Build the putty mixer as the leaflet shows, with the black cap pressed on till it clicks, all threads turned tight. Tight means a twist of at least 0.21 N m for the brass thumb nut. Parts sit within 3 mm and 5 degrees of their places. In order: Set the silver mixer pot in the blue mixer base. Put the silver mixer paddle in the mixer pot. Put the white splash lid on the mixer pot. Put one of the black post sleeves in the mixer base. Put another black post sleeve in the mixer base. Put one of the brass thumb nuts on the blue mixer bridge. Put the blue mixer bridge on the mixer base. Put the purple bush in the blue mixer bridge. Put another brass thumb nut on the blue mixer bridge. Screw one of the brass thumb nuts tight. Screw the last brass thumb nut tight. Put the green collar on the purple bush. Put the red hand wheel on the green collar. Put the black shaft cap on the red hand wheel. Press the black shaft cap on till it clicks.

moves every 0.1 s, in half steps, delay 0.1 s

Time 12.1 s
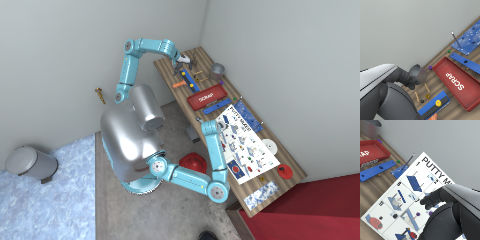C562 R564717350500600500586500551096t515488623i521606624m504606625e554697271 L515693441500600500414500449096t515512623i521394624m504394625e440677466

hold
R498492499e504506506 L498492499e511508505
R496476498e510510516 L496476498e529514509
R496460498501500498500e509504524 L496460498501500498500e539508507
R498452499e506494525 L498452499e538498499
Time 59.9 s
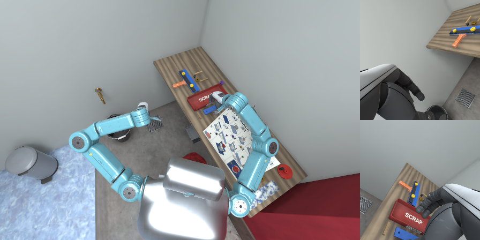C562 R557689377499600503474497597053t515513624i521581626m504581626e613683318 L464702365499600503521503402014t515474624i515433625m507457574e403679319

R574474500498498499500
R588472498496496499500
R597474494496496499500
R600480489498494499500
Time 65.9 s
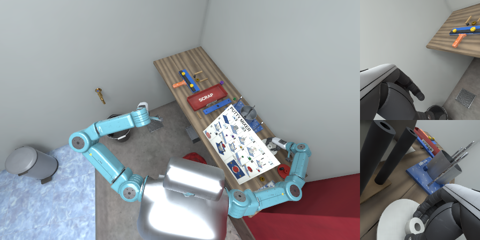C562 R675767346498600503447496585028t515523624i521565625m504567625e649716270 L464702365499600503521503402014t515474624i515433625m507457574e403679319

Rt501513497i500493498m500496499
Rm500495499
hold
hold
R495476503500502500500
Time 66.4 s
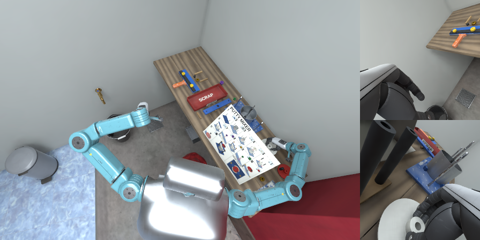C562 R675767346498600503447496585025t515526624i522565625m504567625e649716270 L464702365499600503521503402014t515474624i515433625m507457574e403679319

R490450509
R487424514500504498500
R484408517500506500500t501513497i499492498
R484400517500506500500t501515497i499491498m500494498
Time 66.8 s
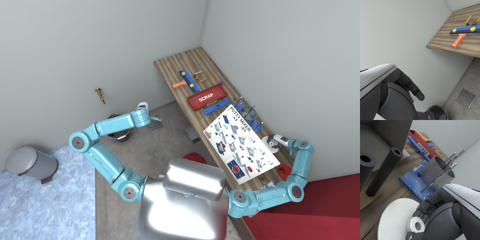C562 R673756348499600503449497586025t515526624i522565625m504567625e650714269 L464702365499600503521503402014t515474624i515433625m507457574e403679319

R483398515500504500500t501517495i499490497m500493497e500470515
R483398513500504500500t501518495i499489497
R482396511500506500500t501519495i499488496m501492497
R484398508500506500500
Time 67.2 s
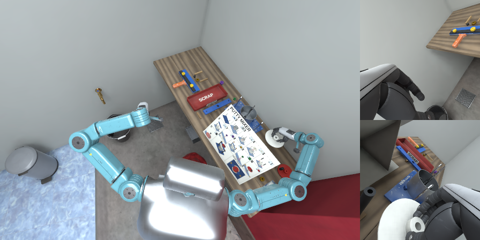C562 R669735351499600503452497588024t515526624i521565625m504566625e650708272 L464702365499600503521503402014t515474624i515433625m507457574e403679319

R483398506500506500500
R484398502500506500500
R483402504500508500500
R474420521498514500500
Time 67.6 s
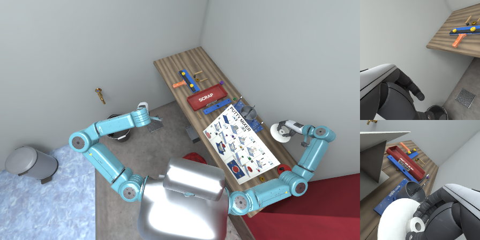C562 R666713352499600503456497590024t515526624i521565625m504566625e648702278 L464702365499600503521503402014t515474624i515433625m507457574e403679319

R468444537498518500500
R462466538500514500500
R464476530500510500500
R477486516
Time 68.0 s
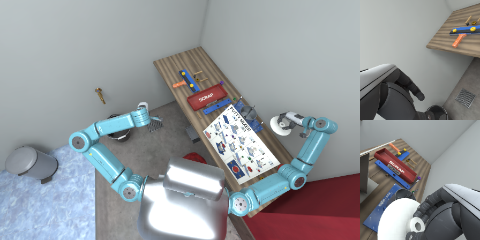C562 R659703359499600503466497594024t515526624i521565625m504566625e645696284 L464702365499600503521503402014t515474624i515433625m507457574e403679319

hold
hold
hold
hold
Re502494491
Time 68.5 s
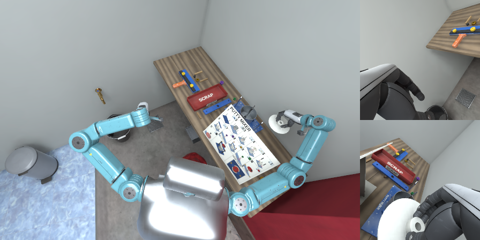C562 R657702360499600502467497594024t515526624i521565625m504566625e645696286 L464702365499600503521503402014t515474624i515433625m507457574e403679319

R500502500 L500496500
L500492498
Re501496496 L500488498e504502507
Re500492492 L500486500e504500509
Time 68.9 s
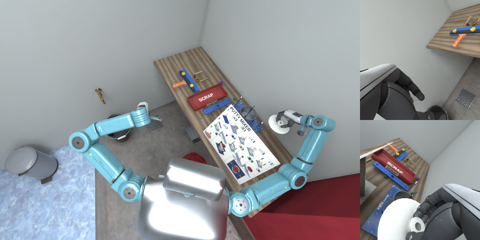C562 R657702360499600502467497594024t515526624i521565625m504566625e645695285 L464701364499600503521503402014t515474624i515433625m507457574e403679319

Re501488489 L500482500e503494505
Re501488489 L500480498e502488501
Re501488489 L500478500e502486501
Re501484487 L500472500e502480500
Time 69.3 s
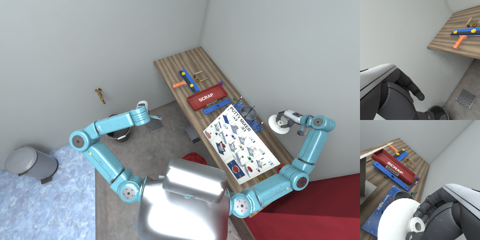C562 R657702360499600502467497594024t515526624i521565625m504566625e645693283 L464697364499600503521503402014t515474624i515433625m507457574e404678321

R500502500e500482485 L500470498e504478499
Re500480485 L500468500e504474499
R500502500e500480485 L500466500e503472497
Re500476485 L500462500e503470497
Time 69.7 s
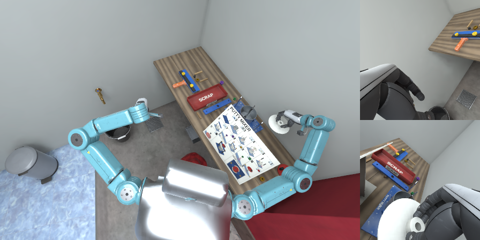C562 R657702360499600502467497594024t515526624i521565625m504566625e645689280 L464691364499600503521503402014t515474624i515433625m507457574e405673320

Re500474485 L500460500e503468497
Re500472484 L500458500e503464497
Re500472485 L500458500e503464495
Re500472485 L500456500e505466497
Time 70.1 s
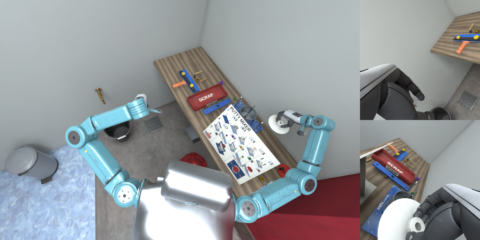C562 R657702360499600502467497594024t515526624i521565625m504566625e645684277 L464683364499600503521503402014t515474624i515433625m507457574e406666320

Re500478490 L500454500e508468500
Re498478490 L500456500e506470500
Re498474490 L500456500e506464499
Re497470488 L500456500e503462497
